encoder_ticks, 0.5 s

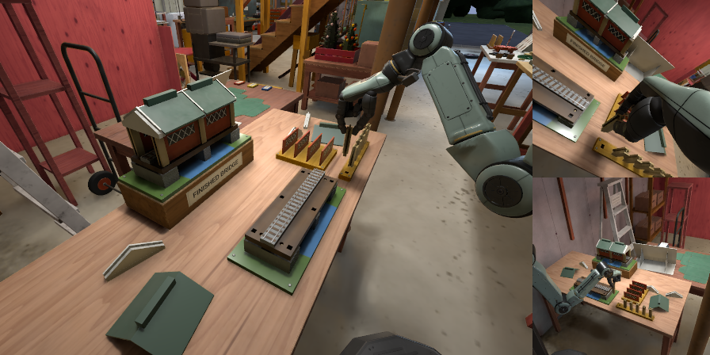R joints -10 10 120 23 -99 -30, 534 170 198, 1 0 -100, 65 76 0, 0, tips 18 43 148, 24 71 150, 8 53 77, -13 51 69. Torso joints 738. Base. Camera -82 532 508, 79 -15 -59, -17 -98 2
1940,2157,3416,2307,925,1704,0,18,43,148,24,71,150,8,53,77,-13,51,69,738,0,0,2048

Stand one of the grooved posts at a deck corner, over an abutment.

1737,2114,3491,2193,941,1874,0,25,70,137,26,44,138,8,53,77,-13,51,67,738,0,0,2048
